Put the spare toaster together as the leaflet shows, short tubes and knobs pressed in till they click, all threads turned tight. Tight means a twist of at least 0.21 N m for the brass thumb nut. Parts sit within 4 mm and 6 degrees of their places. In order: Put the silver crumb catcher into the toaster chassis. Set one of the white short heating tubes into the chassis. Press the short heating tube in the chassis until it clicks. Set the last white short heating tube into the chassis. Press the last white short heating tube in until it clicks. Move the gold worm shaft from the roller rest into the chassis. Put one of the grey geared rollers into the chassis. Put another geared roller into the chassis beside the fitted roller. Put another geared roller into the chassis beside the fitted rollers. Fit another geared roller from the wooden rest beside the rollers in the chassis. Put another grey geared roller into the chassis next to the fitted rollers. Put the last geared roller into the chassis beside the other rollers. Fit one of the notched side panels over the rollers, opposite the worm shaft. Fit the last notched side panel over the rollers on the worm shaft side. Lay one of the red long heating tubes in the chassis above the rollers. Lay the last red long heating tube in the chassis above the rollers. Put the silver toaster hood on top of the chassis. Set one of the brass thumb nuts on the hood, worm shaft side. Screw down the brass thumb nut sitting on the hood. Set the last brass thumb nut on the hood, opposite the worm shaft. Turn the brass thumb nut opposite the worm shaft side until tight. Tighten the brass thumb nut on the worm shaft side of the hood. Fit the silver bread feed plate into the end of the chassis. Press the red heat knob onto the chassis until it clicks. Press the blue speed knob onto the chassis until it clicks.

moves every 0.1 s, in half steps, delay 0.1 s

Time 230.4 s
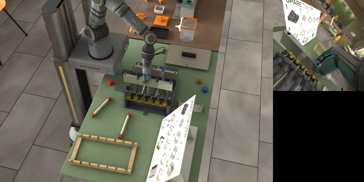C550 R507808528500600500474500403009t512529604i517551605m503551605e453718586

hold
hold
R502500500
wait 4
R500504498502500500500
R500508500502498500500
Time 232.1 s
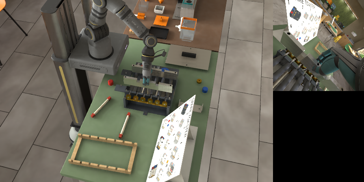C550 R507812528500600501475501403009t512529604i517551605m503551605e454719584

R500514500
R500514500
R500514500
R500512498
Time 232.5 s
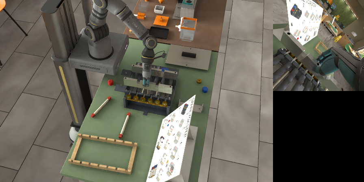C550 R507815529500600501475501403009t512529604i517551605m503551605e455719582

R500512498
R502514498
R502514500
R502514500e502504486
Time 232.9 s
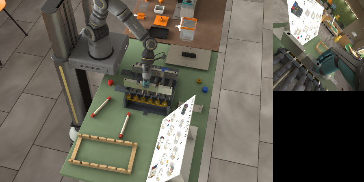C550 R507817528500600501475501403009t512529604i517551605m503551605e457720581

R500512500
R500514500
R500514500
R500514500t499513496
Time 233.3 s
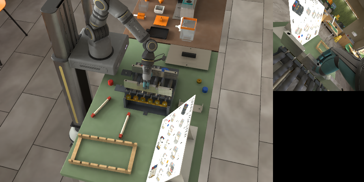C550 R507820529500600500475500403009t512529604i517551605m503551605e457721579

R500514498
R500514498
R500514500
R500510500
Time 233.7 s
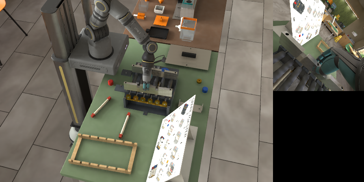C550 R507823528500600501475501403009t511529604i517551604m503551605e459722577

hold
hold
hold
hold
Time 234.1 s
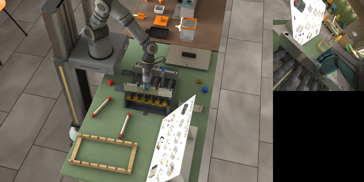C550 R507824529500600501475501403009t511529604i517551604m503551605e459722577

R500498498502502498500t501513495i500493498
R500500498504506498500
R500502498
R500508498502506498500
R500512498
